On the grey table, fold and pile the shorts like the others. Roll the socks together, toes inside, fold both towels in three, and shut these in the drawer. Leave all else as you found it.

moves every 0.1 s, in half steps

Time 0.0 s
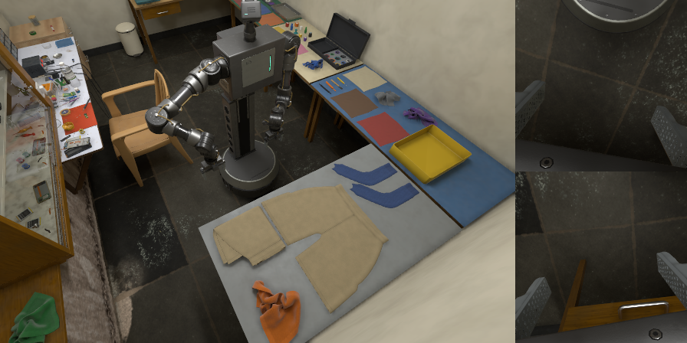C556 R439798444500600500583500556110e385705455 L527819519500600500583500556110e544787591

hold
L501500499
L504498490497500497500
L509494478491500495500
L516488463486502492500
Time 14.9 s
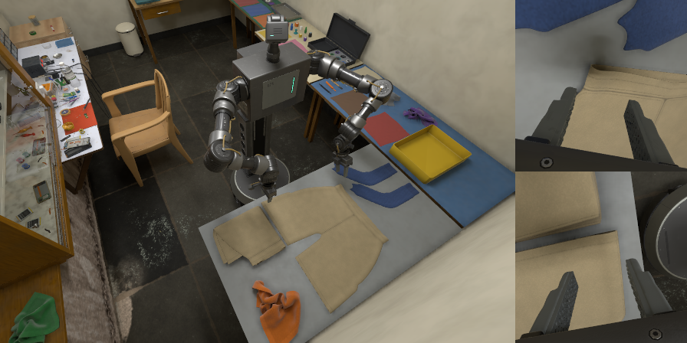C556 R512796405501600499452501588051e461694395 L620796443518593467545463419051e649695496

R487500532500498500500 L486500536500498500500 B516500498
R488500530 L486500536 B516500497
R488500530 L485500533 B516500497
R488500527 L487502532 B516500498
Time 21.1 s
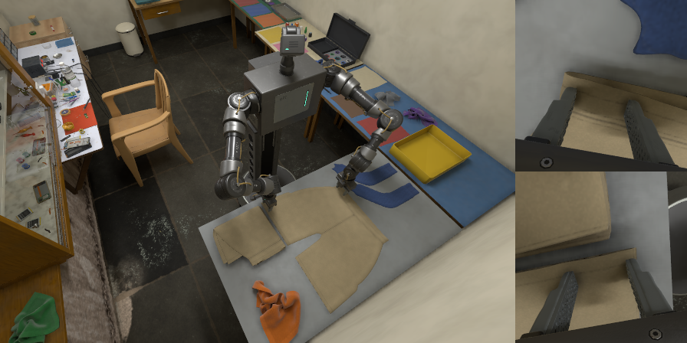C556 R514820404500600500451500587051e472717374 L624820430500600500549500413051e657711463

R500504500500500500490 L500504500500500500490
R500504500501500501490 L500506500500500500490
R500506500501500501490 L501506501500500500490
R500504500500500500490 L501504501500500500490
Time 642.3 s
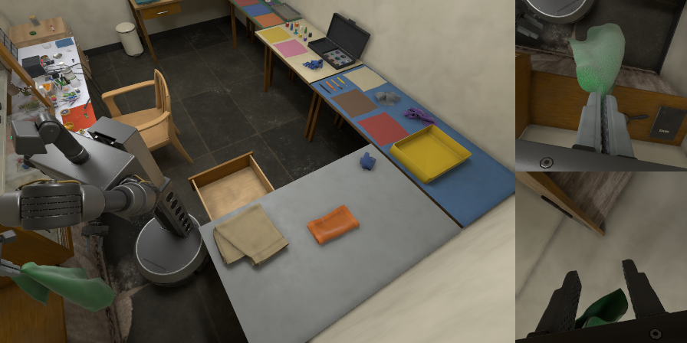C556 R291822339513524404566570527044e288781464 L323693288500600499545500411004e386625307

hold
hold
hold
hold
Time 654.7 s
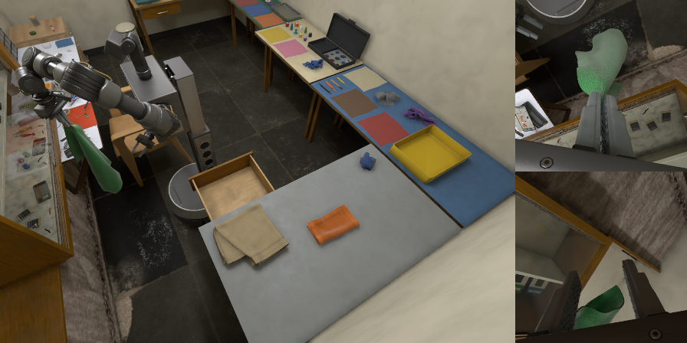C556 R303822498456524414570570484044e371781601 L299693437500600500485500401003e361625416

B463500503
B458500503
B454500502
B450500502
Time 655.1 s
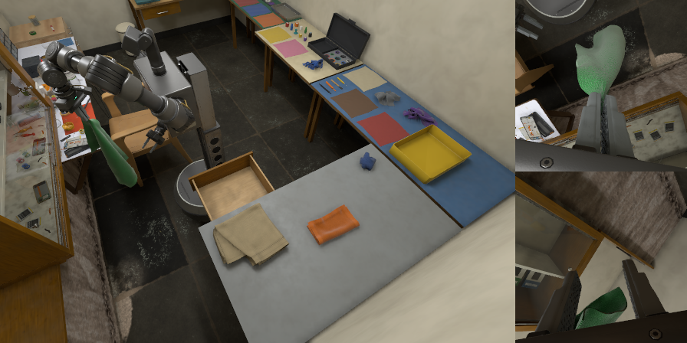C556 R319822508456524414570570484044e386781610 L316693447500600500486500401003e376625425

B446500502
B442500502
B439500501
B435499502
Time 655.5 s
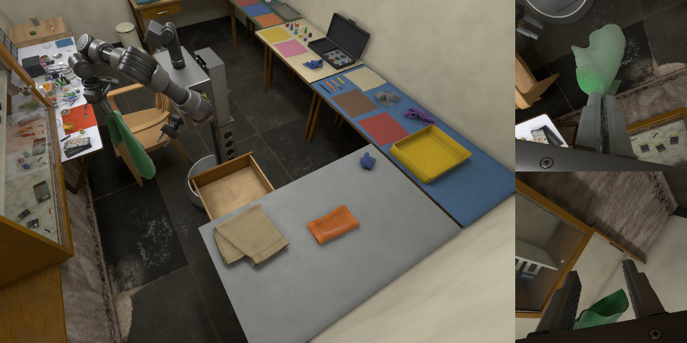C556 R338822519456524413570570484044e407781623 L335693458500600500486500401003e398625439

B434499502
B432500500
B429500499
B428500501
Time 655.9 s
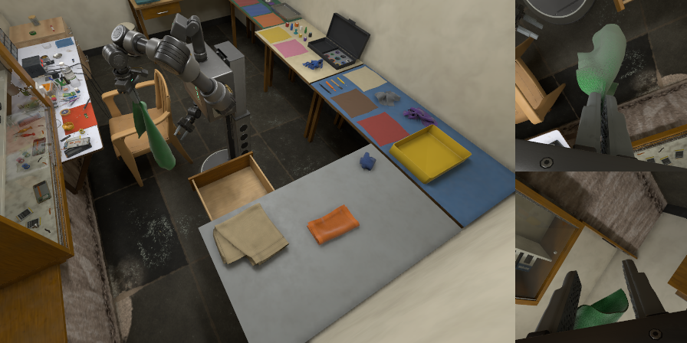C556 R367822537457524413570570484044e432781639 L364693476500600500487500401003e424625455

B427500502
B426500501
B427500501
B428500501
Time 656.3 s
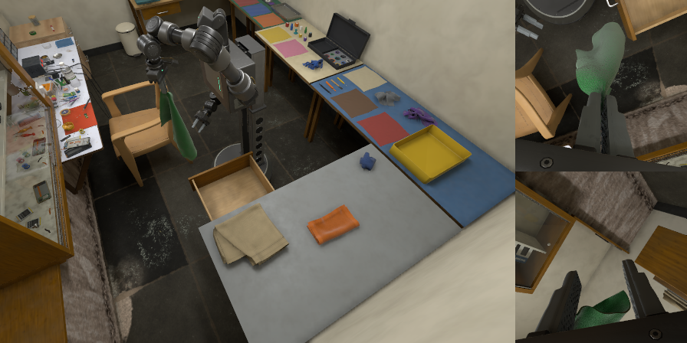C556 R394822555457524413570570485044e459781657 L392693494500600500487500401003e452625472

B428500502
B429500502
B431500501
B432500501
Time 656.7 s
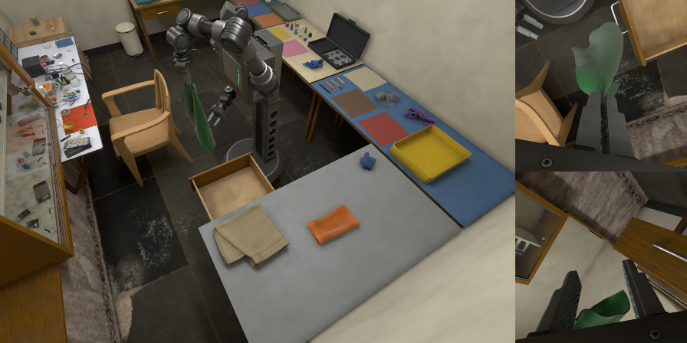C556 R417822569457524413570570485044e485781673 L415693508500600500487500401003e478625489

B435500501
B437500501
B441500501
B445500501
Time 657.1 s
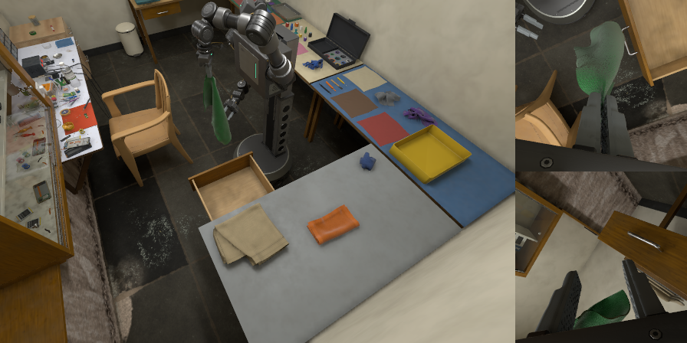C556 R443822585457524413570570485044e508781688 L442693524500600500488500401003e502625504

B449499501
B453499501
B457500499
B462500498
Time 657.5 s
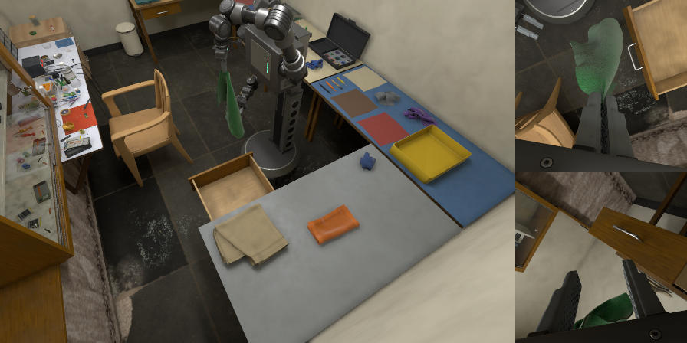C556 R460822596457524413570570485044e525781700 L458693535500600500488500401003e520625515

B467500500
B473500501
B478500500
B483500500
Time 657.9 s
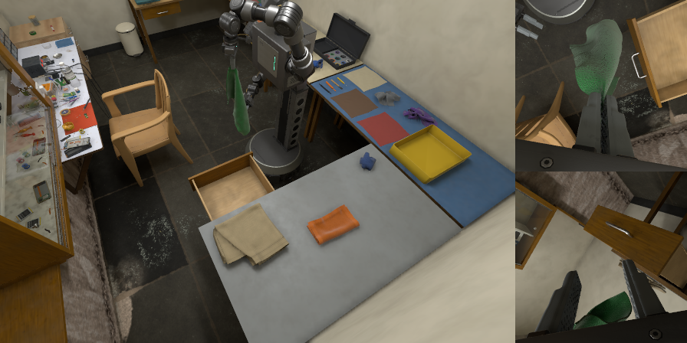C556 R469822602458524413570570485044e536781707 L468693541500600500488500401003e530625522

B489500500
B494500500
B499500502
B500500507
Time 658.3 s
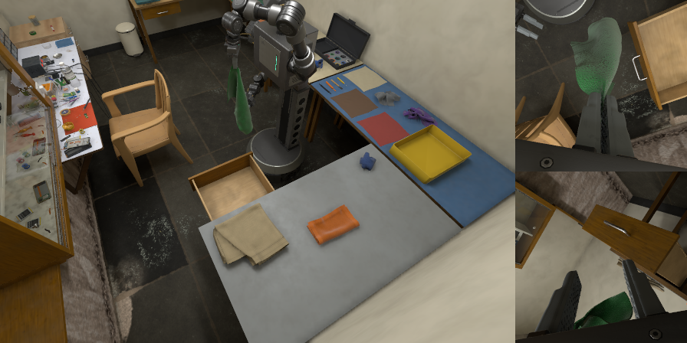C556 R471822603458524412570570485044e538781708 L470693542500600500488500401003e533625524

B500500513
B500500521
B500500528
B500500535
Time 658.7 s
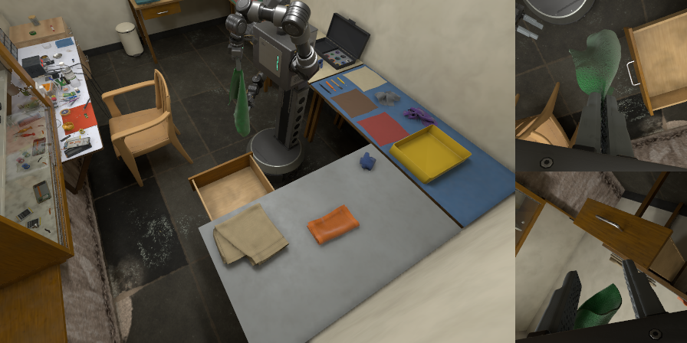C556 R473822599463524410571570490044e533781708 L475693538500600500494500400003e539625523

L501500499 B500500540
B500500546
R501500499 L501500499500498500500 B500500552
B500500558
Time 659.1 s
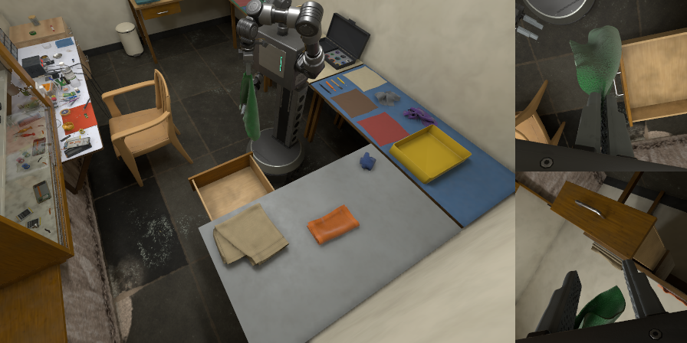C556 R477822589476524406572570500044e522781706 L488693529500600500508500400003e553625523

B500500562
B500500567
B500500571
L503498500 B500500574
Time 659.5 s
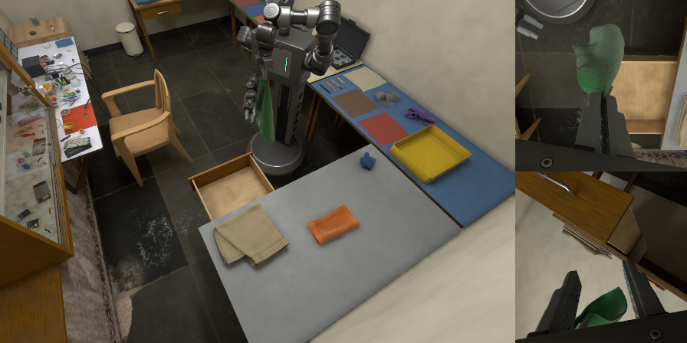C556 R485822576495524403570570514044e506781699 L508693519500600500528500404003e573625527

B500500577
B500500580
B500500582
B500500582
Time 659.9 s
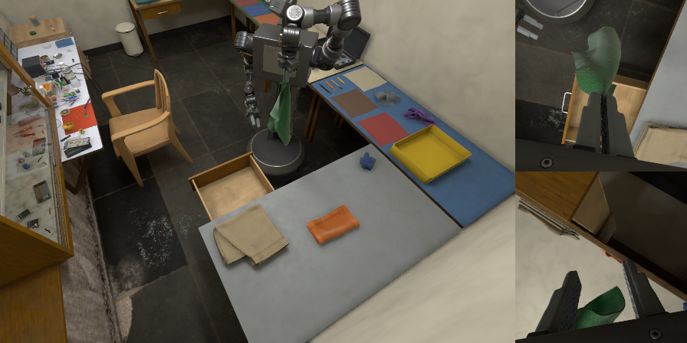C556 R501822562522524405564570533044e489781688 L538693513500600500553500415003e596625537

B500500584
B500500583
B500500584
B500500582
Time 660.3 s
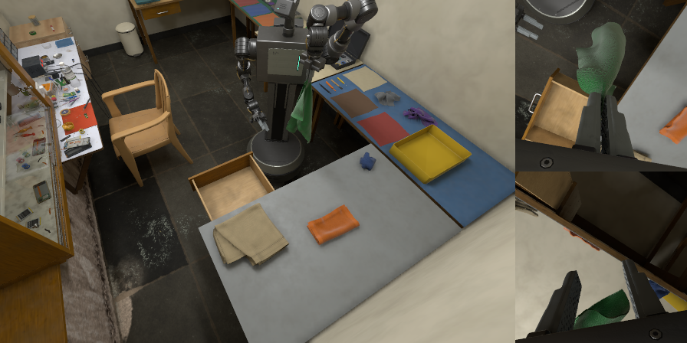C556 R518822553545524414553570548044e475781671 L566693515500600500573500431003e617625553

B500500580
B500500579
B500500575
B500500573
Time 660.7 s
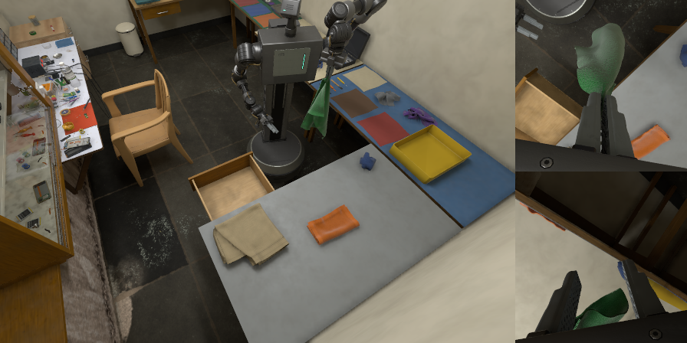C556 R535822548564524427541570559044e465781653 L591693523500600500587500450003e631625572

B500500569
B499500565
B499500560
B500500555
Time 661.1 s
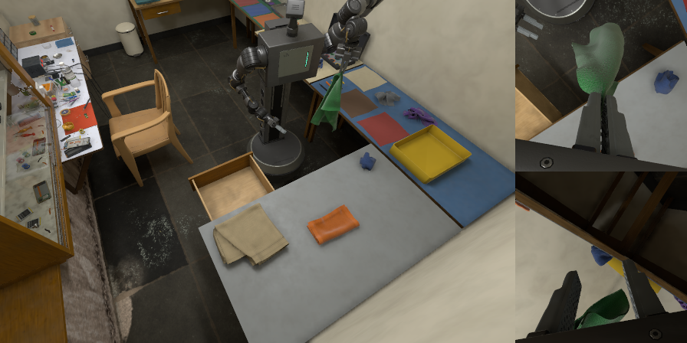C556 R550822548577524441529570566044e461781637 L610693535500600500595500468003e640625591

B500500549
B500500543
L499500499 B500500536
B500500530
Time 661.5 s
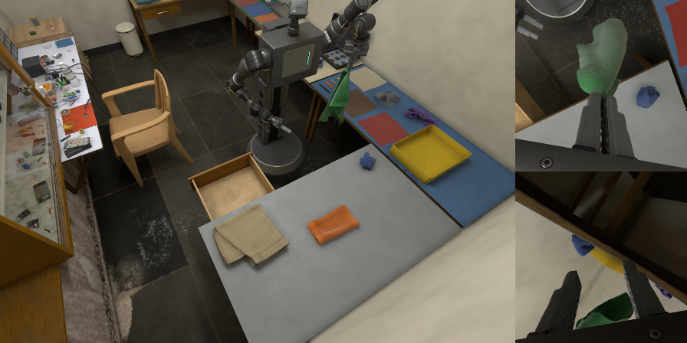C556 R560822549584524451520570569044e460781626 L621693543500600500598500480004e644625604

B500500524
L499500499 B500500517
R499500499 B500500511
L499500499
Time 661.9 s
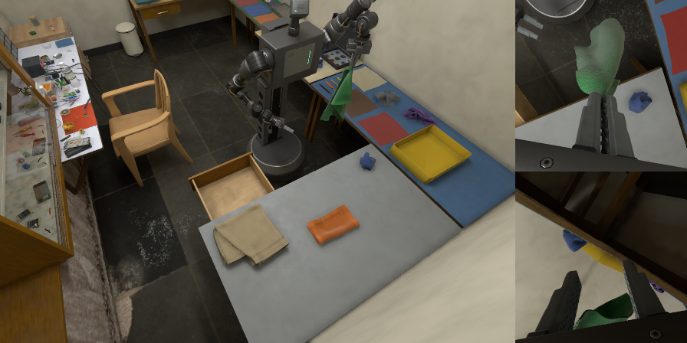C556 R563822550586524455517570570044e460781621 L624693547500600500599500485004e645625609

hold
hold
hold
hold
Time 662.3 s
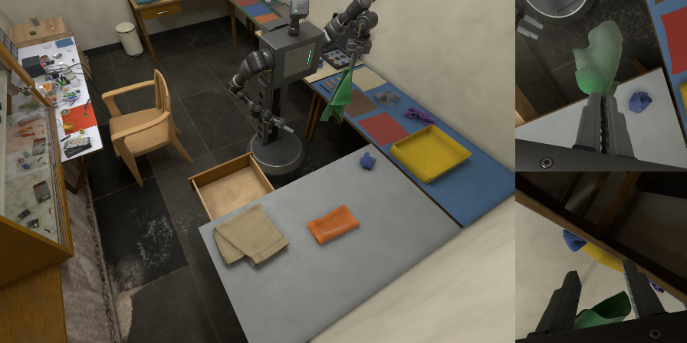C556 R563822550586524455517570569044e460781621 L624693547500600500599500485004e645625609

hold
hold
hold
hold
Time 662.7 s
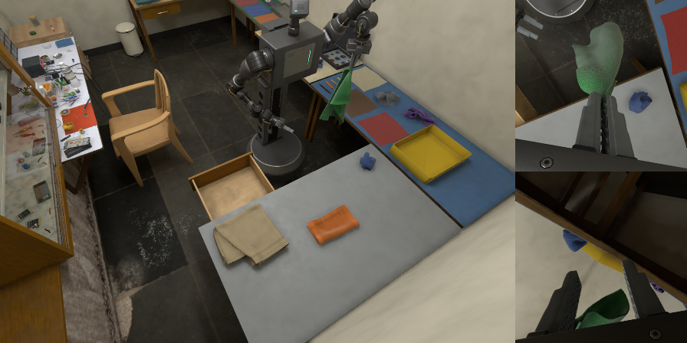C556 R563822550586524455517570569044e460781621 L624693547500600500599500485004e645625609

hold
hold
hold
hold
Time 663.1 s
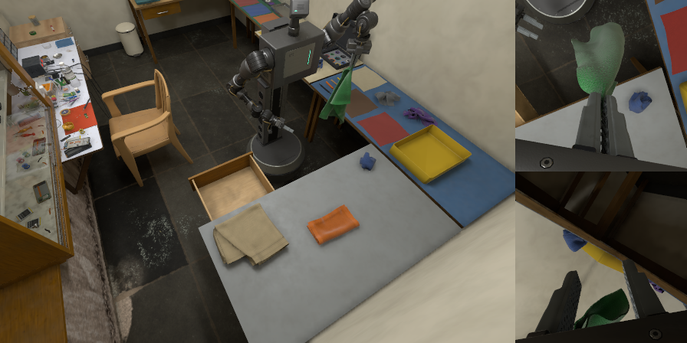C556 R563822550586524455517570569044e460781621 L624693547500600500599500485004e645625609

hold
hold
hold
hold
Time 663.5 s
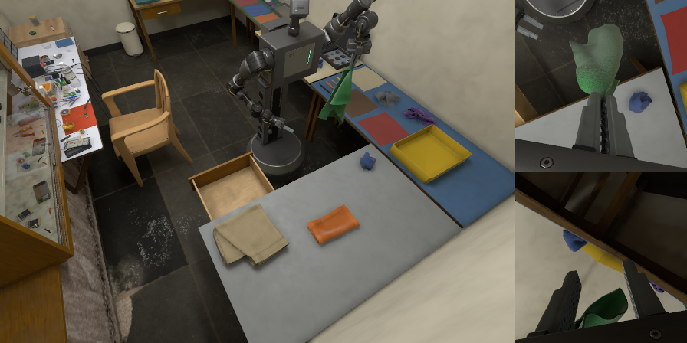C556 R563822550586524455517570569044e460781621 L624693547500600500599500485004e645625609

hold
hold
hold
hold
